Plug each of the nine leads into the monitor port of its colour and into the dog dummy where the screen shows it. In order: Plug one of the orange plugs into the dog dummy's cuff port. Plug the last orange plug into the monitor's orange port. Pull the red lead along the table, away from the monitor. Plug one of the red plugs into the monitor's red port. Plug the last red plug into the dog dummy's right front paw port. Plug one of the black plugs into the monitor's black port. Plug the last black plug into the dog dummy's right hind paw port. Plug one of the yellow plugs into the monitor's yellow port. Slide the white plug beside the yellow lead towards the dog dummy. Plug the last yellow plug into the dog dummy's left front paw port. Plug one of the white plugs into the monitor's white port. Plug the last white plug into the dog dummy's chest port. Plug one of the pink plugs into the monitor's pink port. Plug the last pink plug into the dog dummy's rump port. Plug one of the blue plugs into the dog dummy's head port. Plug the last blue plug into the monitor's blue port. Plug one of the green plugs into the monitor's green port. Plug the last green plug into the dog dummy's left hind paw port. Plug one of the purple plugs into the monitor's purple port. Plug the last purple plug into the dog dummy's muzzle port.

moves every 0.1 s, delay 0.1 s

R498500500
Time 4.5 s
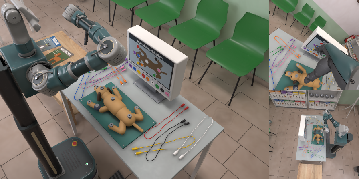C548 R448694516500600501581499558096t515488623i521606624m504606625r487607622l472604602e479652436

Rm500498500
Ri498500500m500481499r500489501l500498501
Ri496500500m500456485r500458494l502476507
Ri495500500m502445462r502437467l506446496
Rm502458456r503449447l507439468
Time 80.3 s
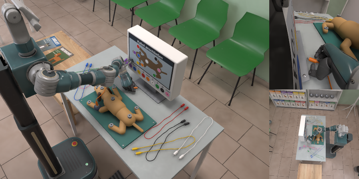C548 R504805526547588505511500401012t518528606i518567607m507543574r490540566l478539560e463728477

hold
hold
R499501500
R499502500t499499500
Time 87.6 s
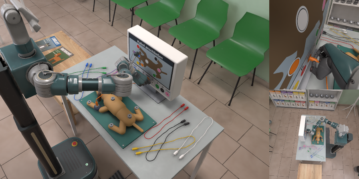C548 R522776517533585541570507429000t518537605i518559608m507545562r490543556l478542551e488704440

R497499501t503519488i505477484
R496499499t503517490i505479486
Rt501512493i503484491
Rt500505498i501494498
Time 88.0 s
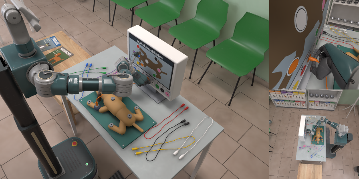C548 R521776517533585542571507430000t518537605i518559608m507545562r490543556l478542551e488704439

Rt499500500i500500501
Rt499499500i499501500
Rt500498500i500501499
Rt500498500i500501499
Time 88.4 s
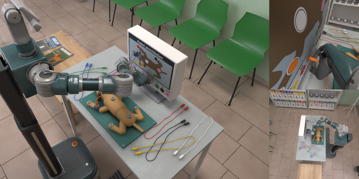C548 R521775517533584542571507430003t518536606i518561610m507545562r490543556l478542551e488704439

Rt500494500i500505499m500499502r500499501l500499501
Rt499493501i499506498m500499506r501497503l500500503
Rm500500507r500498506l500498505
Ri500501500m500500506r500499504l500499503
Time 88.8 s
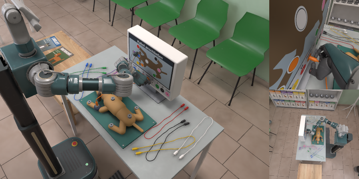C548 R521776517533585542571507430011t518529606i517567608m507544566r490541558l478541553e488704439

Rm499500506r500500503l501497504
Rr500500502l501499503
Rm500499503r500500502l501499503
Rr500500502
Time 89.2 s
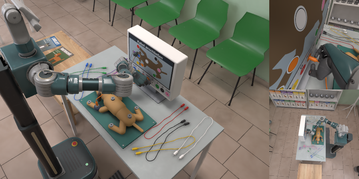C548 R521776517533585542571507430013t517527606i518567608m506544573r490540563l479539558e488704439

R498498500m500500501r500500502l500500501
R496490496499498500500r500500502
R493480491499495501500r500500502
R491470487498490502500
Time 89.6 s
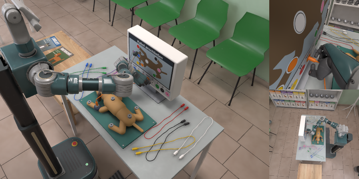C548 R520772515531585542573507432013t517527606i518567608m506544574r490540565l478539559e488701435

R492467485497485502500
R493470480496482502500
R494477474495482502500
R494483468495482502500
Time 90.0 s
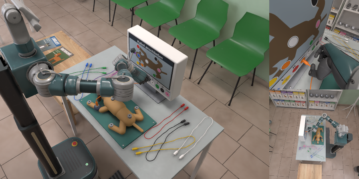C548 R517761508520588544585506448013t517527606i518567608m506544574r490540566l478539559e489694424

R493487466495482502500
R492489464495482501500
R492490464496482501500
R493491464496481501500
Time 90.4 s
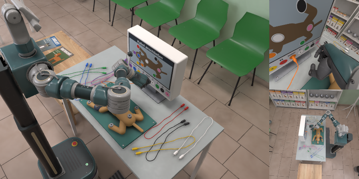C548 R514756494508591541596504471013t517527606i518567608m506544574r490540566l478539559e486690404

R493492464495481500500
R492493465495482500500
R492493465495482500500
R492493465496482499500
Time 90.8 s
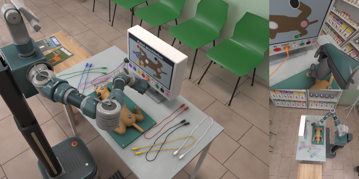C548 R511753476497594535600503500013t517527606i518567608m506544574r490540566l478539559e474689379

R492493464496482499500
R492493464495482499500
R492493464495481498500
R492494465496481498500
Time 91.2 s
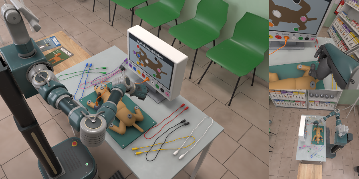C548 R508750463491596528597502522013t517527606i518567608m506544574r490540566l478539559e464691367

R491494464496481498500
R491494464496482497500e463514477
R492494465496482497500
R492495469497483497500
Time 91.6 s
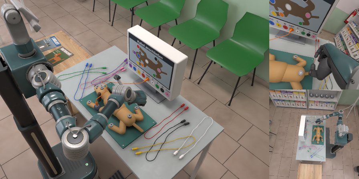C548 R505748445489598519587500549013t517527606i518567608m506544574r490540566l478539559e445697354

R493496472497485498500
R494498478498489498500
R495499483498492499500
R497500490
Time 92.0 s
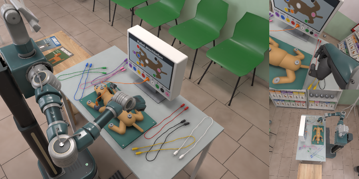C548 R503747436489598514578500562013t517527606i518567608m506544574r490540566l478539559e438699350

hold
hold
hold
hold
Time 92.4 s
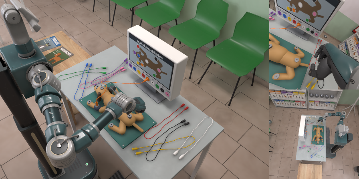C548 R503747434489598513577500564013t517527606i518567608m506544574r490540566l478539559e436700350

hold
B497494505
B493483514
B489472524
B486465529
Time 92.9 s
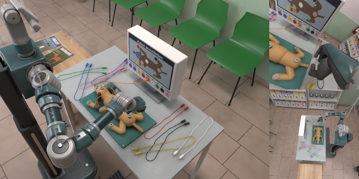C548 R503747435488599513576501565013t517527606i518567608m506544574r490540566l478539559e438699348

B486463529
B487468526
R497499503500500499500 B491478519
B496490509
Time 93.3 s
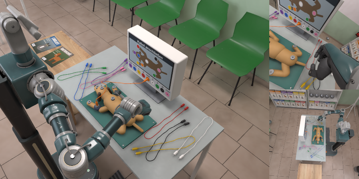C548 R510747429487598512570500571013t517527606i518567608m506544574r490540566l478539559e453699338

hold
hold
hold
hold
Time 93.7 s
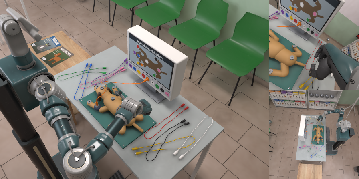C548 R510747430488599512569500572013t517527606i518567608m506544574r490540566l478539559e453700338

R500500498
hold
hold
hold
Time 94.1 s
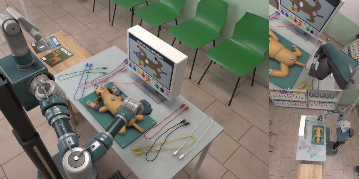C548 R510747429488598512569500572013t517527606i518567608m506544574r490540566l478539559e453700338

B499499501
B497494506
B494485513
B490476520
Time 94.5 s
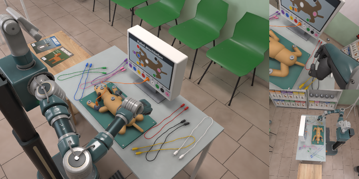C548 R510747430488599512569500573013t517527606i518567608m506544574r490540566l478539559e453700337

B487469526
B484463531
B483458535
B482454538
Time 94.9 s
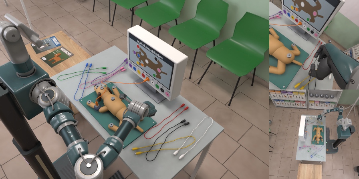C548 R516747426487598511562500579013t517527606i518567608m506544574r490540566l478539559e468700329

B481453540
B481453540
B482456538
B484459535
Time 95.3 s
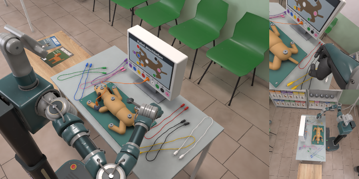C548 R524747422485598509552500585013t517527606i518567608m506544574r490540566l478539559e488700321

B485464531
B487470526
B490477520
B494485513
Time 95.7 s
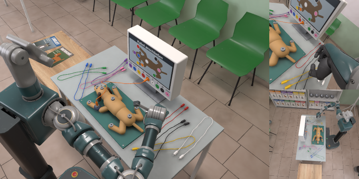C548 R529747421485598508545500589013t517527606i518567608m506544574r490540566l478539559e501700317

hold
hold
hold
R499500500
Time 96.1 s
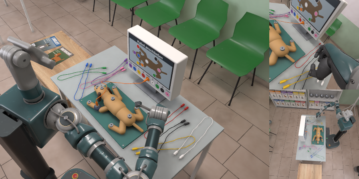C548 R529747422485599508545500590013t517527606i518567608m506544574r490540566l478539559e503700317

hold
hold
hold
hold
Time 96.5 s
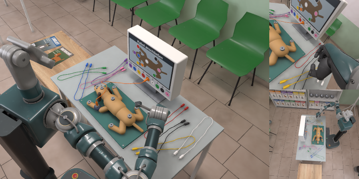C548 R530747421485598508545500589013t517527606i518567608m506544574r490540566l478539559e502700317

hold
R499501500
R499504500e499505499
R499510500e499512499
R498516500e499516499
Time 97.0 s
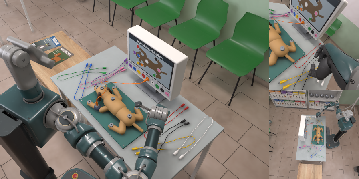C548 R530748421485599508545500590013t517527606i518567608m506544574r490540566l478539559e502702317

R499522500e500516499
R499524500e500519499
R499525500e500523500
R498522501e499525499
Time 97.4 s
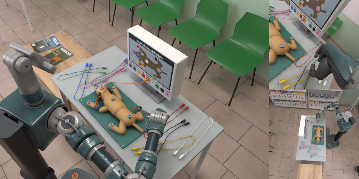C548 R530758421485599508545500590013t517527606i518567608m506544574r490540566l478539559e503709317

R498519500e499522499
R498520500e499521499
R499521500e500520500
R499521500e500521500
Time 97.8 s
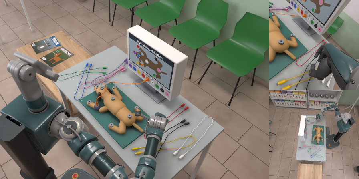C548 R530767421485598508545500590013t517527606i518567608m506544574r490540566l478539559e503718317

R499521500e500523500
R498523500e499525499
R499522500e499525499
R499522500e500523500
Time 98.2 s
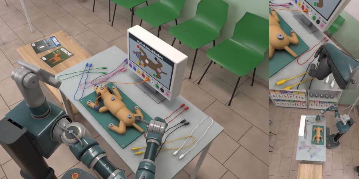C548 R530777421485599508545500590013t517527606i518567608m506544574r490540566l478539559e502728317

R499521500e500523500
R498523500e500524500
R499523501e500524500
R499520500e499524499
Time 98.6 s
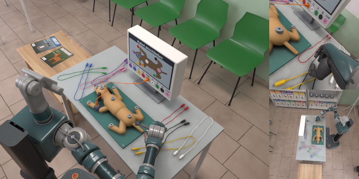C548 R530785421485599508545500590013t517527606i518567608m506544574r490540566l478539559e503735317

R499515500e499523499
R498509500e499516499
hold
hold
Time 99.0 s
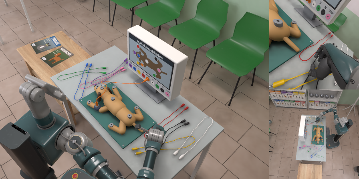C548 R530792421485598508545500589013t517527606i518567608m506544574r490540566l478539559e502744317

hold
R499501500
hold
R498501501t500504500i500496500
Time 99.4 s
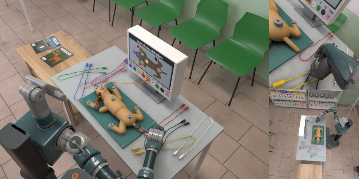C548 R530792421485599508545500589013t517527606i518567608m506544574r490540566l478539559e502744317

R494505504501502501500t500503499i500497499
R489510507501504502500t501500500i500499500
R485514508501505503500t501500500i500499499
R485515509501506503500t501504498i501493497m500500498r500500498l501501499
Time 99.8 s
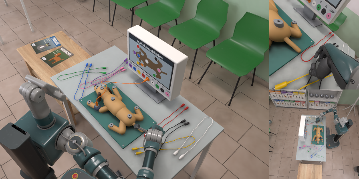C548 R527794423483598509548500588010t518529606i518565608m506544574r490540566l478539559e503743317

R486518508502506503500t500502500i500498500m500500501r500501500l501500501
R489518507502505502500t500503499i501497499m500500499l501500500
R493517503501503501500t499498501i499502501m500500501r500500501l500500501
R497514501t500499501i500501501
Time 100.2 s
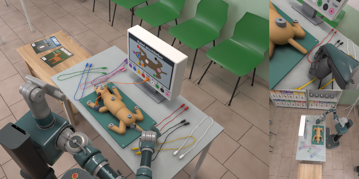C548 R522802426480597513554500584005t518532605i518561607m506543573r490541566l479539559e505742319

R499511500500501500500
R499507500
R499503500
Rt499500500
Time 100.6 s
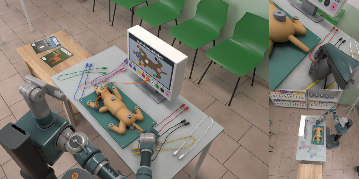C548 R522805427480597513555500584007t518531606i518562607m506543574r490540566l479539560e505742319

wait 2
Rt500504501i500497501
Ri500496501
Rt500504500i500495500
Ri500495500
